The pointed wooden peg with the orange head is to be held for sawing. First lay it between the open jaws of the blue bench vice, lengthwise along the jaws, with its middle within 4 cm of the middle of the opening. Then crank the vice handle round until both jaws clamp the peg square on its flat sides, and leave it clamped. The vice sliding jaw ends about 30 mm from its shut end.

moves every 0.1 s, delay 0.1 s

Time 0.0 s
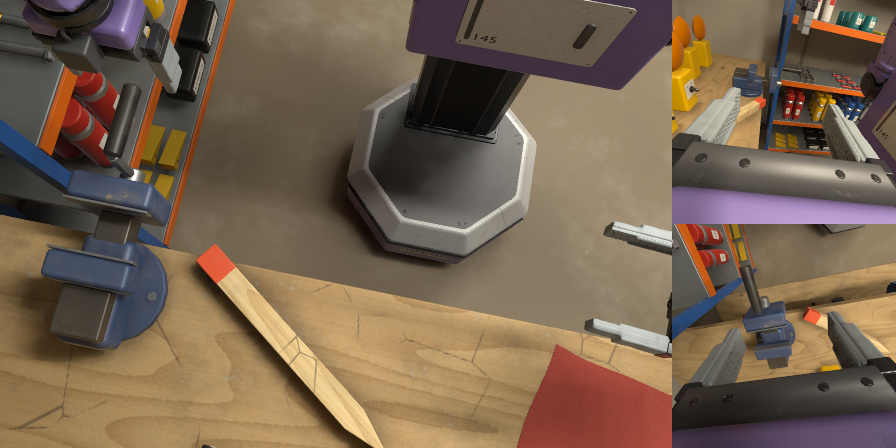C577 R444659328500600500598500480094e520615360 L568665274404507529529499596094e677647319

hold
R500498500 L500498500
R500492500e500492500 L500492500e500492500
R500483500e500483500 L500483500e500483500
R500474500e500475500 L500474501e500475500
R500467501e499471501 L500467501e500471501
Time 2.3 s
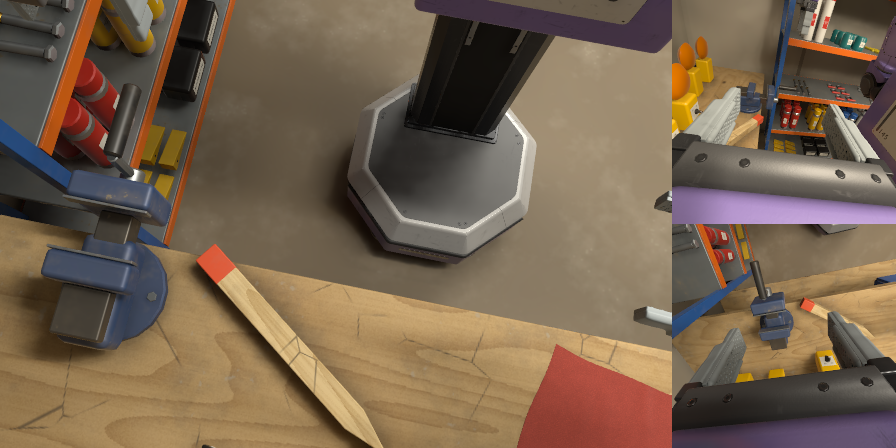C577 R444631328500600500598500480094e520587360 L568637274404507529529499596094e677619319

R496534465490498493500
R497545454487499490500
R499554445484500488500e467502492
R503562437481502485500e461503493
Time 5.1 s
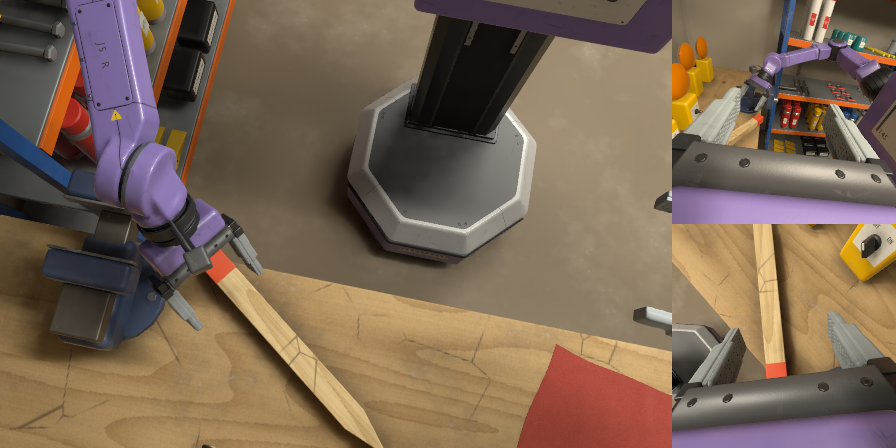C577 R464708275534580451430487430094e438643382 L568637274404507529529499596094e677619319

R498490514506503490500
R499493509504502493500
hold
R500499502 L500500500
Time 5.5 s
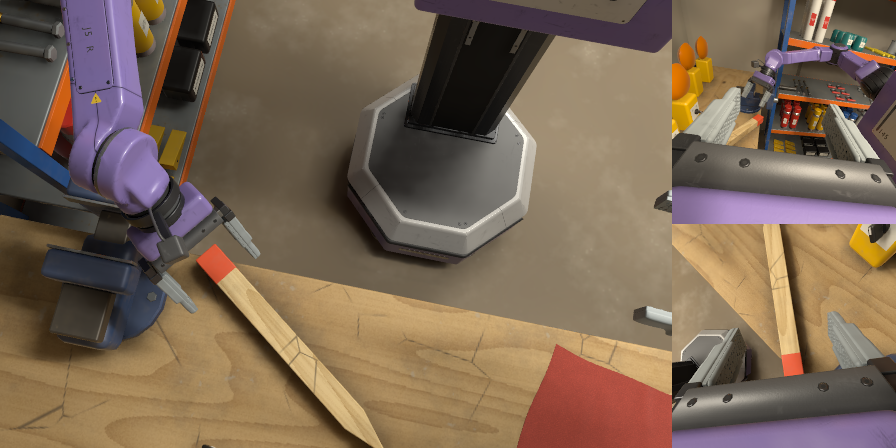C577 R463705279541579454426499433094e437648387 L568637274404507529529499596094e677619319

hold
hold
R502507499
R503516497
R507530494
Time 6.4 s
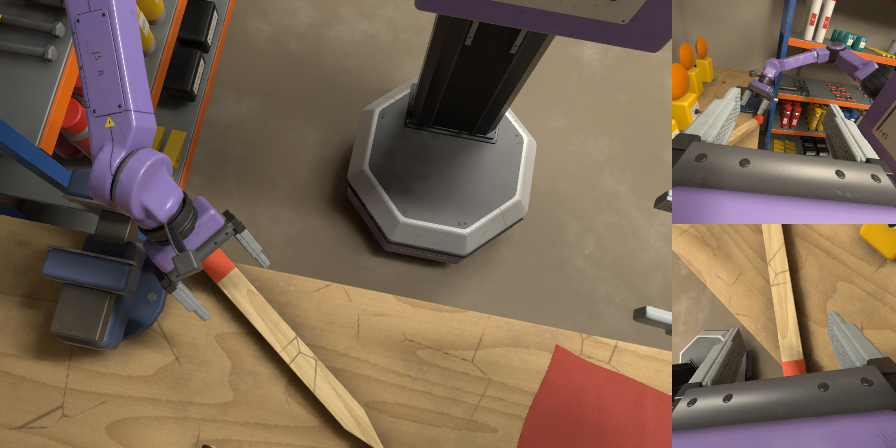C577 R466717277541579455426500433094e438647381 L568637274404507529529499596094e677619319

R511552491
R508544494500500501500
R505537496
R502529498
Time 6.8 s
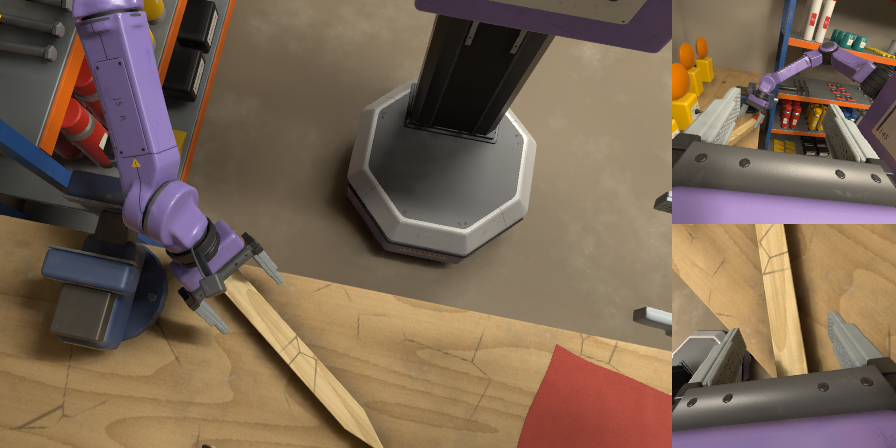C577 R470734274541580456426500432094e439649371 L568637274404507529529499596094e677619319

R502523499
R501515499
hold
hold
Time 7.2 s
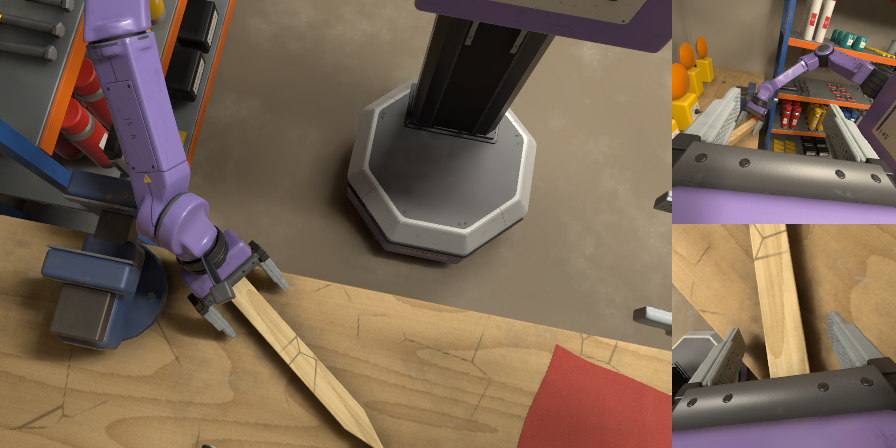C577 R470743273540580456426500432094e440652367 L568637274404507529529499596094e677619319

hold
hold
R500500500500500500460
R499500500500500500460
R500500500500500500460
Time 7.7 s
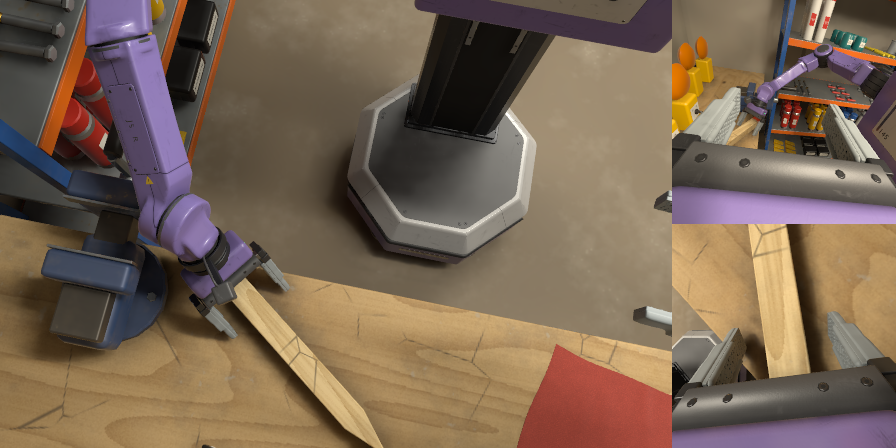C577 R470744273540580456426500432094e440652366 L568637274404507529529499596094e677619319

R500499500500500500460
R500499500500500500460
R500499500500500500490
R500495501499500499490
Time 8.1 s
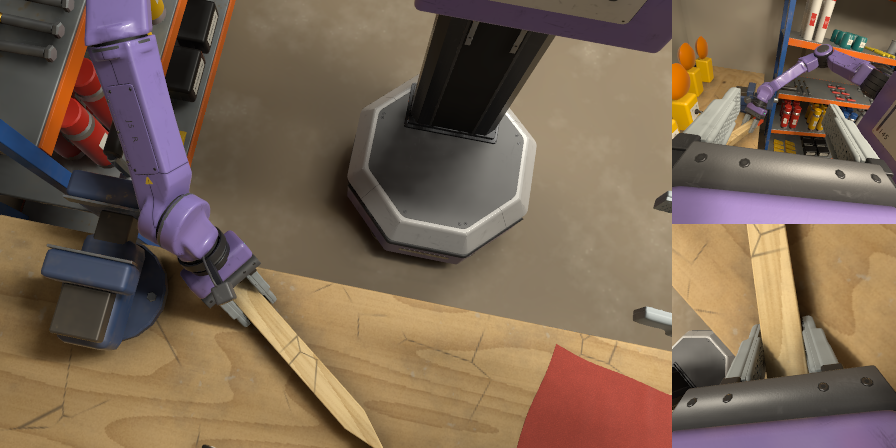C577 R470744273540580456426500432042e440652366 L568637274404507529529499596094e677619319

R500488503497500497490
R500474506494500495500
R501459509491500492500
R499446513489501490500
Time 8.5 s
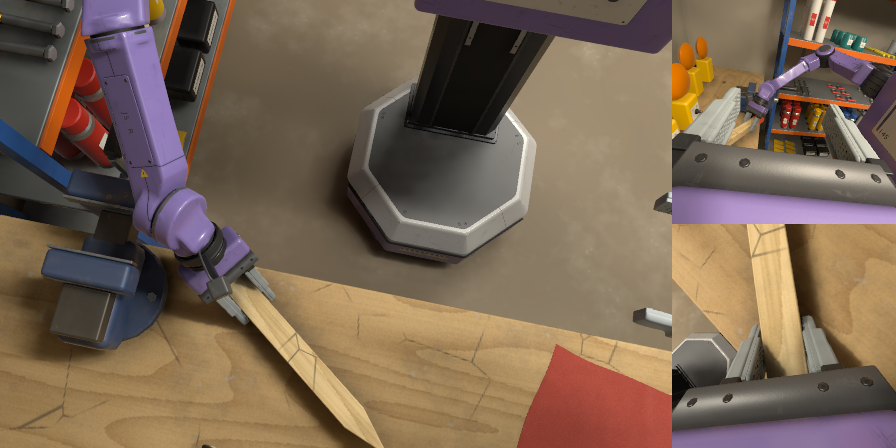C577 R470739274543577453426500432042e439652369 L568637273404507529529499596094e677619319

R497439517488504489500
R491437522489509490500
R485440527491516493500
R480446530494520495500
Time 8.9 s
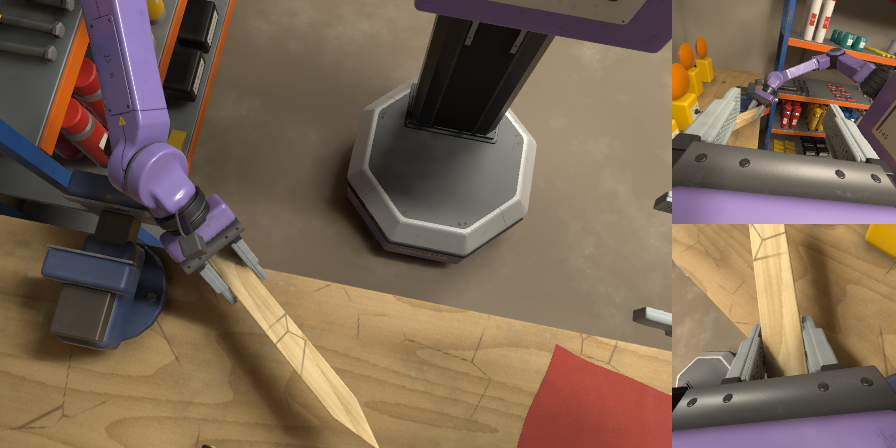C577 R468720280547566442422500437042e437653387 L568637274404507529529499596094e677619319

R477452532496524497500
R476458530497525498500
R475464527498526499500
R474471523499525500500
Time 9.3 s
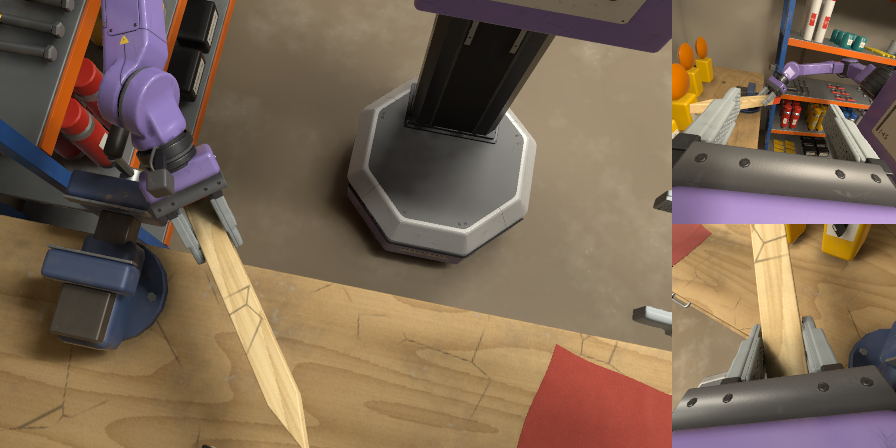C577 R461705290532562429409500459042e441662410 L568637274404507529529499596094e677619319

R474477518499525500500
R475484514499525500500
R476490509499526500500
R477496505499525500500
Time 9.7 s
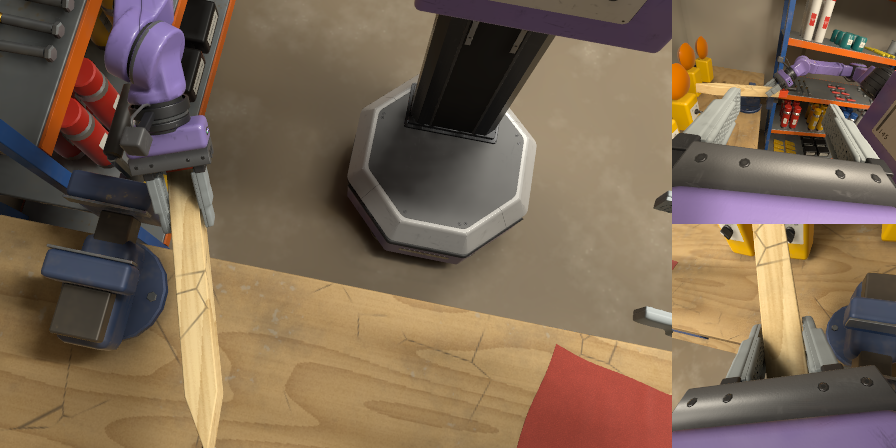C577 R453699295513562423401500483042e447665421 L568637274404507529529499596094e677619319

R478500501499525500500
R479502498499525500500
R481503497499525500500
R483503497499525500500
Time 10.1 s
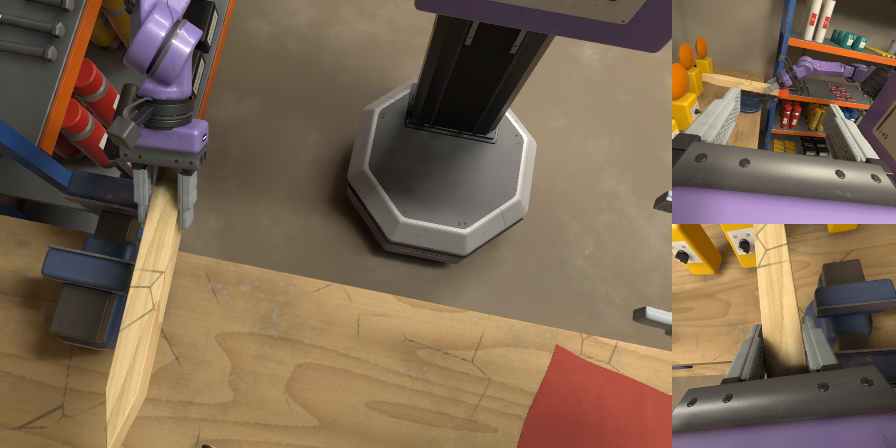C577 R445698296487562423401500516042e447665423 L568637274404507529529499596094e677619319

R486502497499525500500
R489501497499525500500
R491501497499525501500
R493500497499524501500
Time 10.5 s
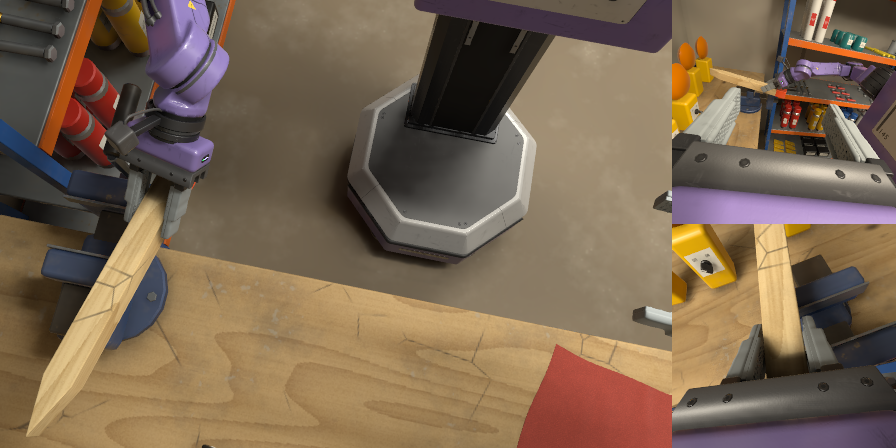C577 R440699295466562430410500544042e444664417 L568637274404507529529499596094e677619319

R494499496499524501500
R496498496499525500500
R497498496500525500500
R498499497500525500500
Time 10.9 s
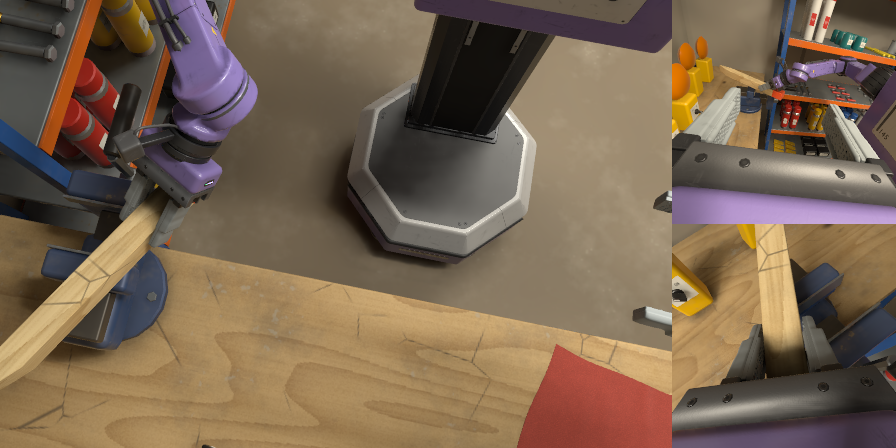C577 R438700294449562440424500565042e440660406 L568637274404507529529499596094e677619319

R498499497500524501500
R498499497499525501500
R499499498500525501500
R499499498500525501500
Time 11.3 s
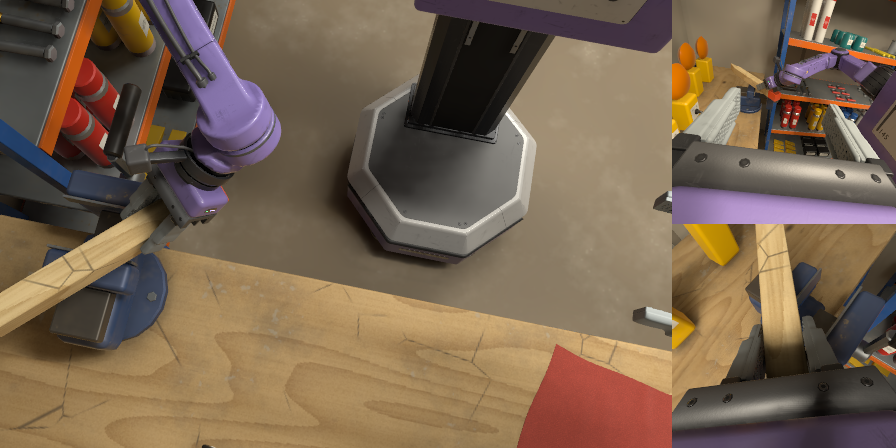C577 R437700293432562460449500586042e437653391 L568637274404507529529499596094e677619319

R500498498500524501500
R500498498500524501500
R500498498499524500500e509489459
R500499498499525500500
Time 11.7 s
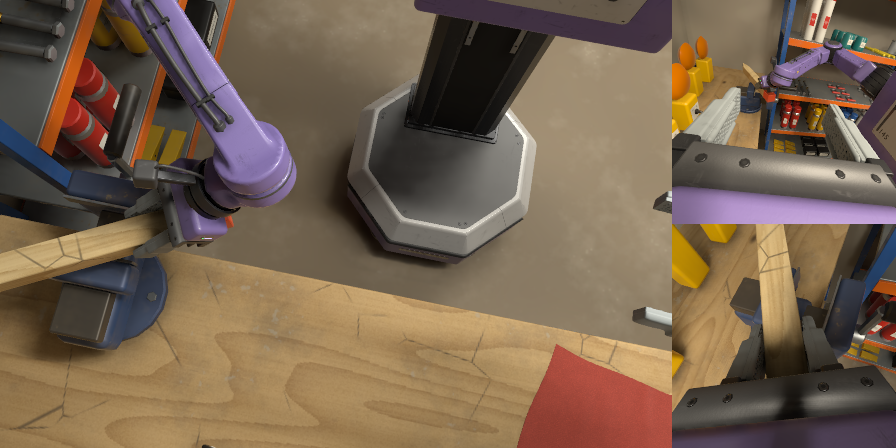C577 R437699292424562478472500596042e438646376 L568637274404507529529499596094e677619319

R501499498500525500500
R501499498500524501500
R502499499500522501500
R502499499500518501500
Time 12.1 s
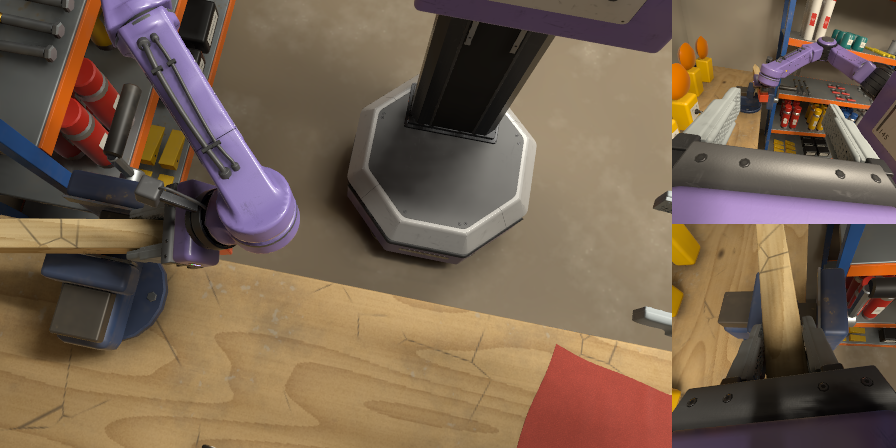C577 R436699292422562501501500600042e442643363 L568637274404507529529499596094e677619319

R501498499500513501500
R501498500500507501500
hold
R500499501500501501500
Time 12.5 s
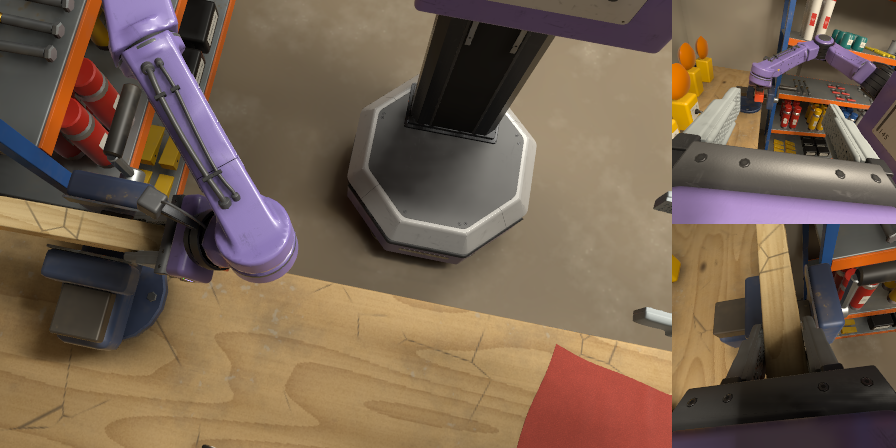C577 R437699291423562514518500598042e445641356 L568637274404507529529499596094e677619319

R500499500
hold
hold
R500505500500501501500
R500511500
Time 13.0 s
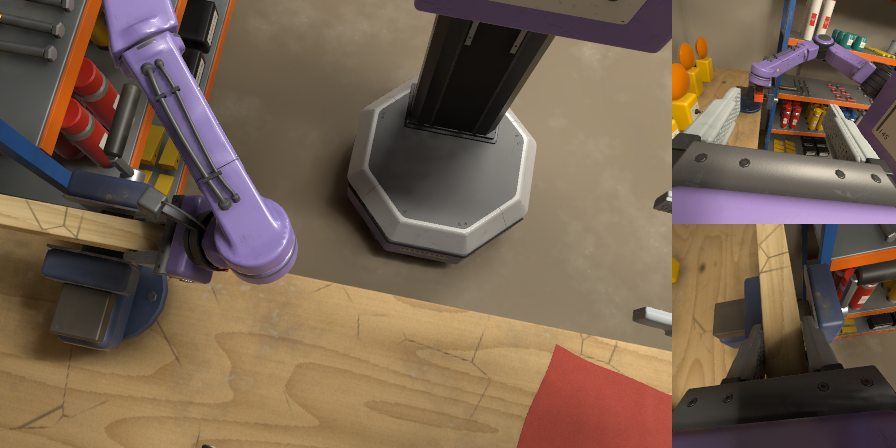C577 R437699291423562515519500598042e445641356 L568637274404507529529499596094e677619319

R500522500500502501500
R500529500
R500534500
R500534500
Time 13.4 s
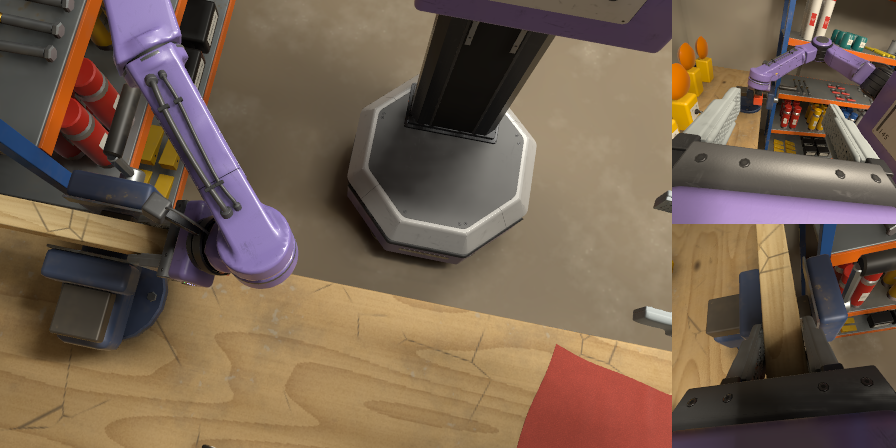C577 R437705291423562516521500598042e446644354 L568637274404507529529499596094e677619319

R500529500
R501524501
R501517501
R501513501
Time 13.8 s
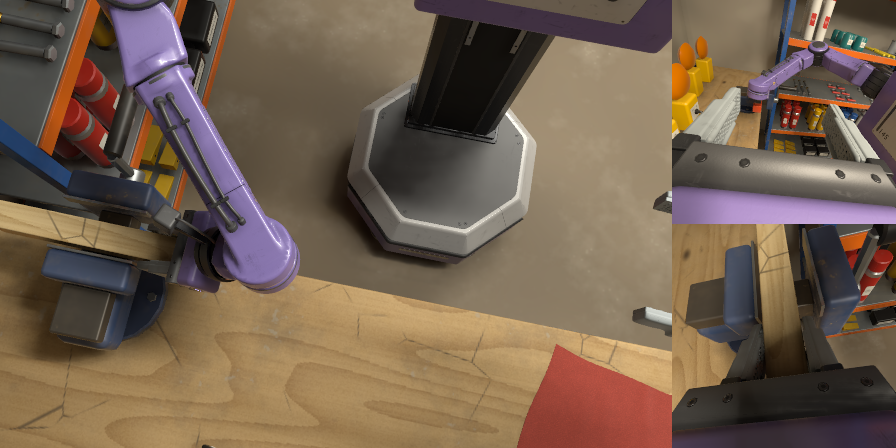C577 R437715291423562517521500598042e446649352 L568637274404507529529499596094e677619319

R500508500
hold
hold
hold
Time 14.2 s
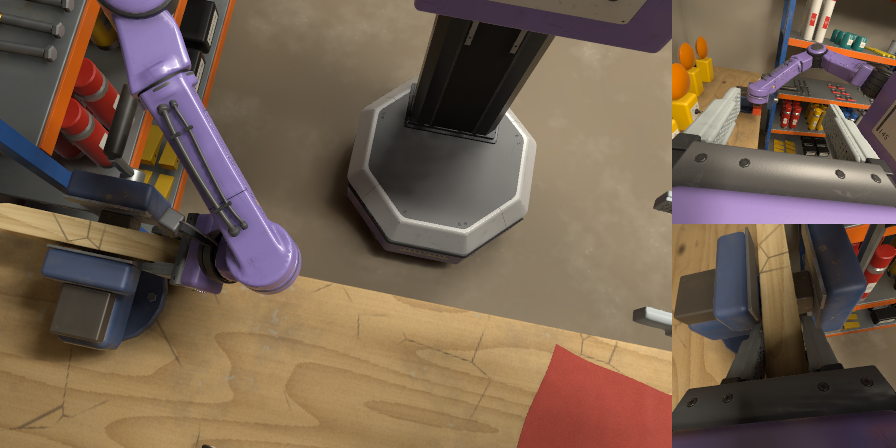C577 R437719291423561517521500598042e447651352 L568637274404507529529499596094e677619319

hold
R500501500500500499529
hold
hold
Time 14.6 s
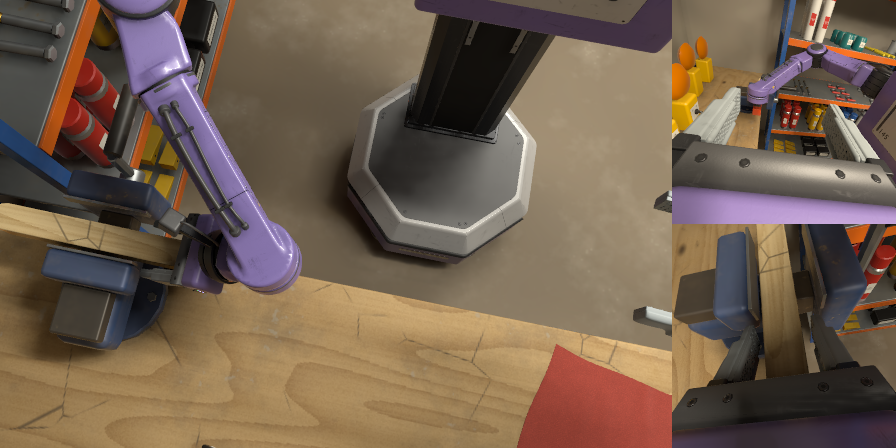C577 R437719291423562517521500598071e447651351 L568637274404507529529499596094e677619319

hold
R501496500
R503488500
R504476500500499501500
R505463501500498503500
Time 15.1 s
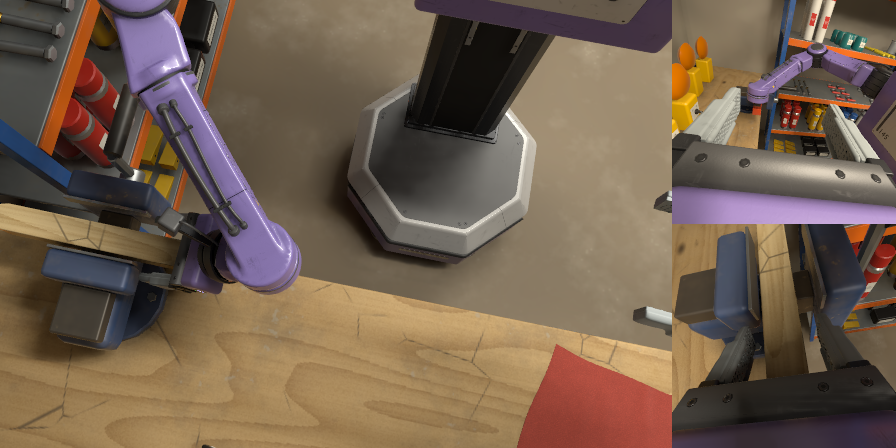C577 R437718291423562516521500598071e446651352 L568637274404507529529499596094e677619319

R500458503499495507500
R491461508498491512500
R482468512497487516500
R476474515497485519500
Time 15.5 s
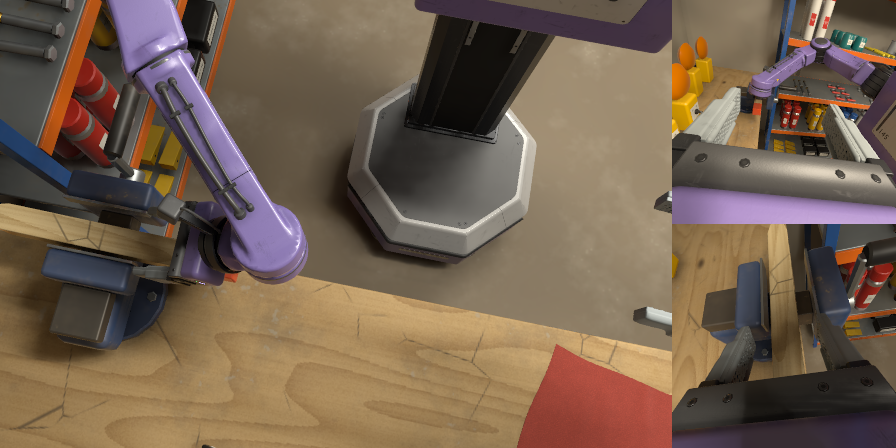C577 R437706292419557512516502599071e446644355 L568637274404507529529499596094e677619319

R475477516497485520500
R475478516497485520500
R477478515497484520500
R477478515497484520500e488510545
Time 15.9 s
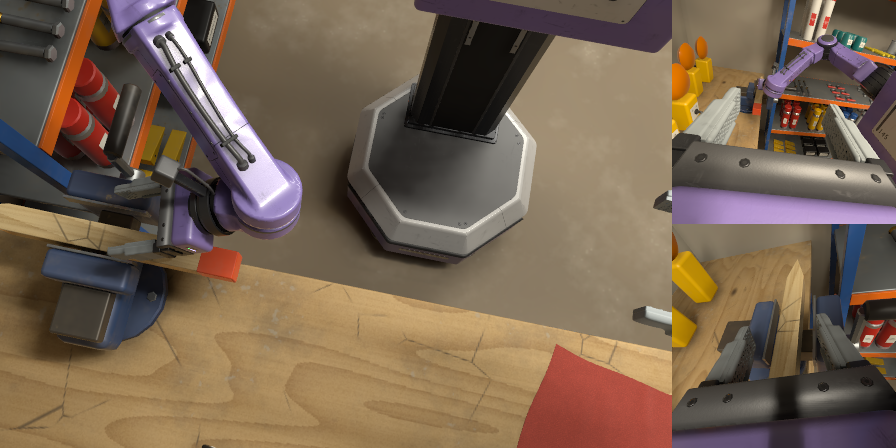C577 R429698297408539495498507600071e442641365 L568637274404507529529499596094e677619319

R478478515497484520500
R478478516497484520500
R479479516497484519500
R481480517497483518500e505565582
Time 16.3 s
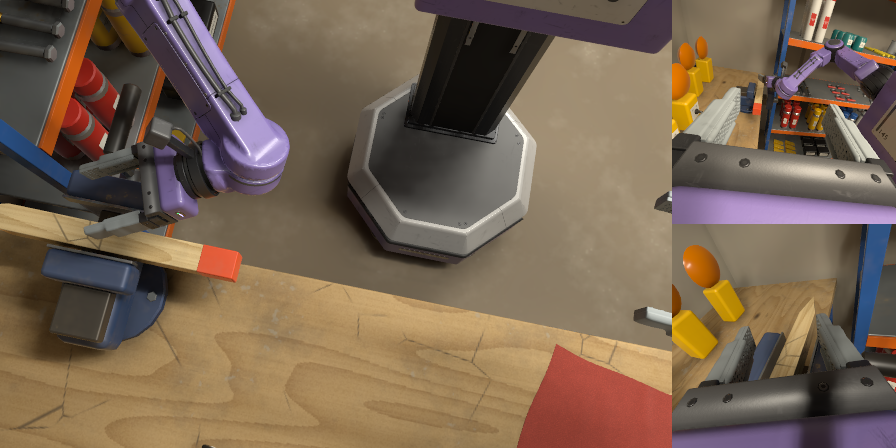C577 R422691301404518477478508597071e438646381 L568637274404507529529499596094e677619319

R484482517497482517500e520578588
R486483520497480517500e535573591
R489485522498479515500
R492488524498478513500
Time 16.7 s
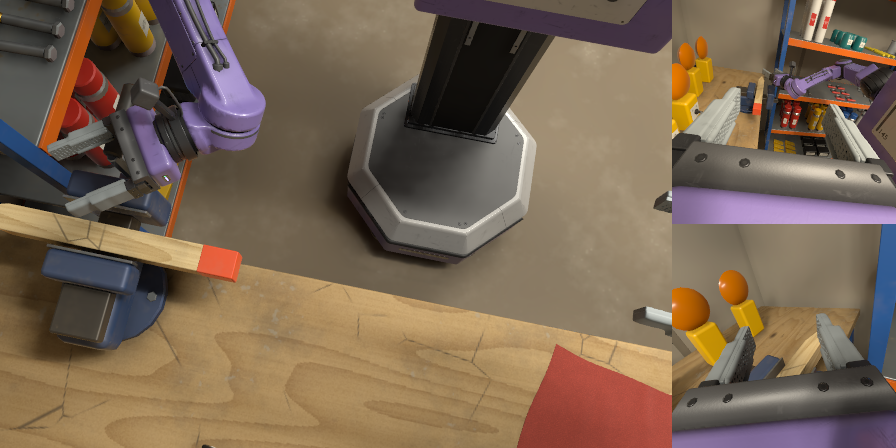C577 R417685306408502460461506592071e441668408 L568637274404507529529499596094e677619319

R496492525499477510500
R500495525500475508500
R504499525501474505500
R508502526502474502500e544483547
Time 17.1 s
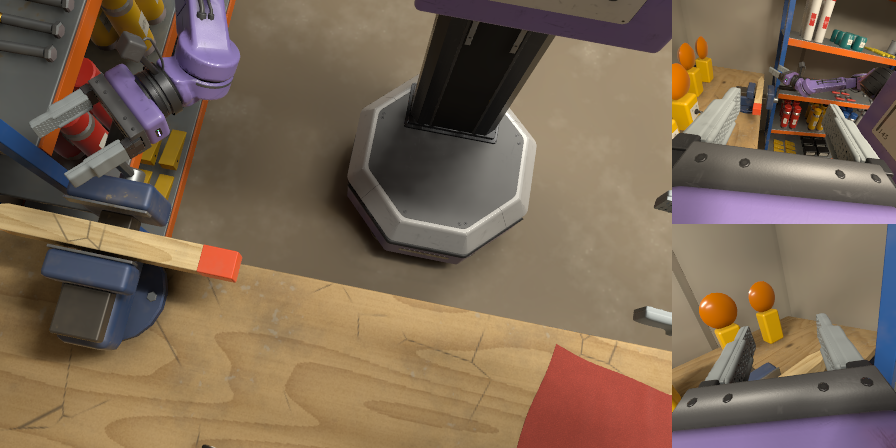C577 R415681314424488436436501577071e457676432 L568637274404507529529499596094e677619319

R511505525503475500500e539478540
R513507524504475498500e534475532
R513508524504476497500e526469524
R512510524505478497500e512449516
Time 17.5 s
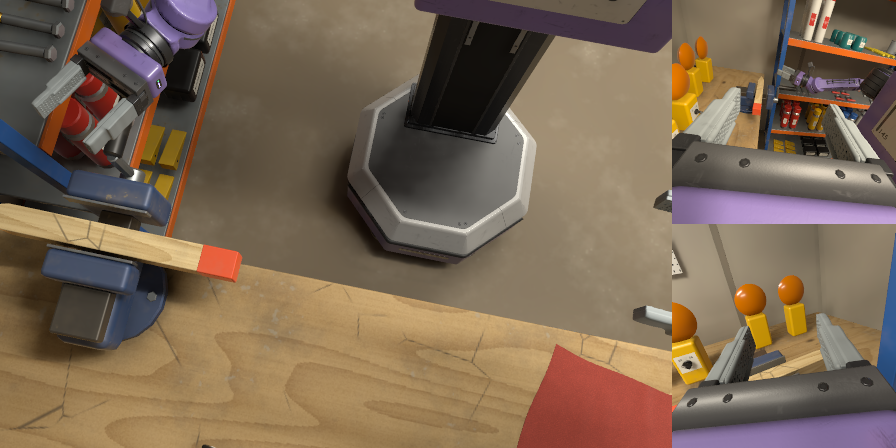C577 R418682322445488417417498556071e470670446 L568637274404507529529499596094e677619319

R512511523505479497500e492421500
R514515518505479497500e474404480
R516519512504480497500e463405460
R515528504503484497500e458432450
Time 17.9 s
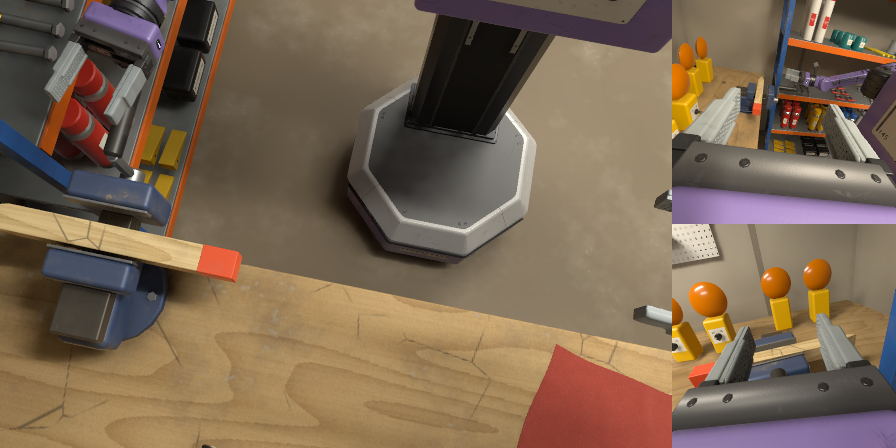C577 R421685329463494407407498537071e471648449 L568637274404507529529499596094e677619319

R511537497503490497500e460467453
R507540493e467497466
R504537493
R502531496501500500500
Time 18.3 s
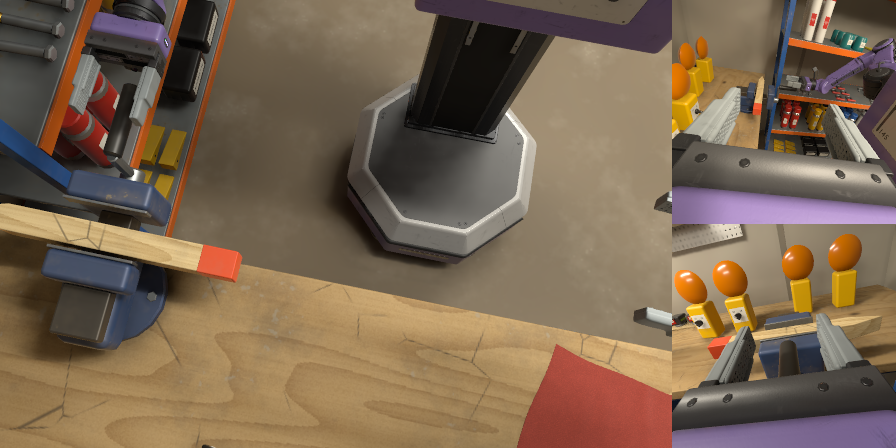C577 R425694331479499402402500521071e458632434 L568637274404507529529499596094e677619319

R500524498
R500518499
hold
hold
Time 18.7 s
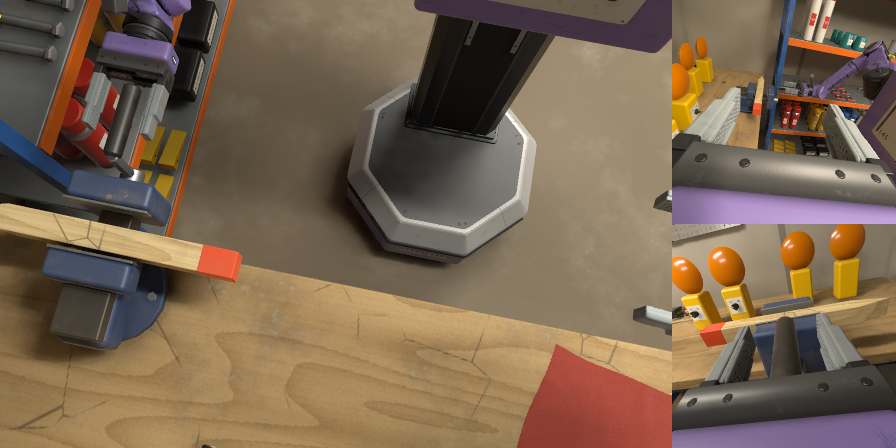C577 R425704329480500402402500520071e453637430 L568637274404507529529499596094e677619319

hold
hold
R500500500500500500460
R500500500500500500460
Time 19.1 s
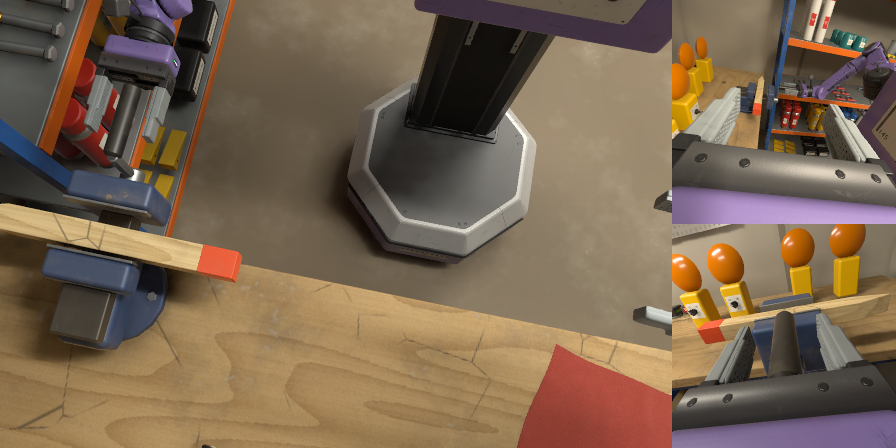C577 R426706329479500402402500521071e453638429 L568637274404507529529499596094e677619319

R500500500500500500460
R500500500500500500462
hold
hold
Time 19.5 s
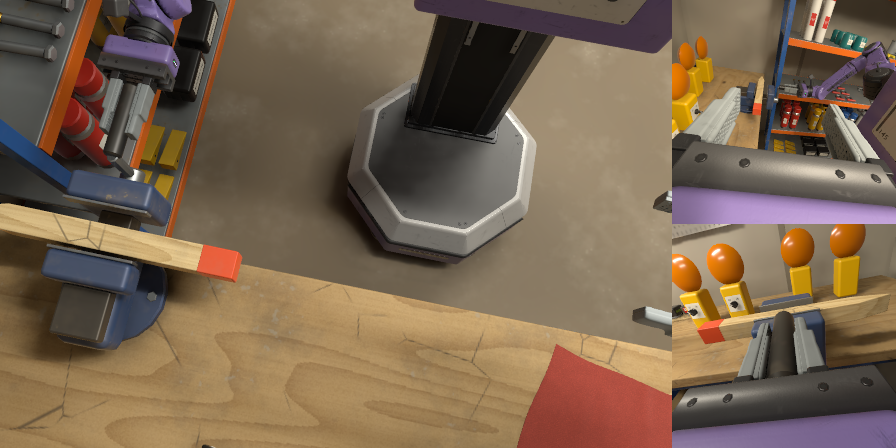C577 R425706329480500402402500520026e453638429 L568637274404507529529499596094e677619319

R499500500
R492500501
R483502503
R469506506
R457513508
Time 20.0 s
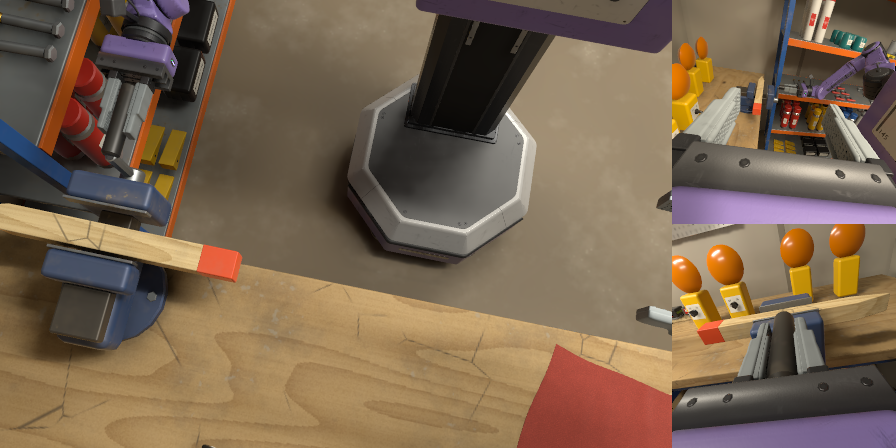C577 R424706329480500402402501520026e452638429 L569637274404507529529499596094e677619319

R449526510
R448538510
R454551508
R467559506
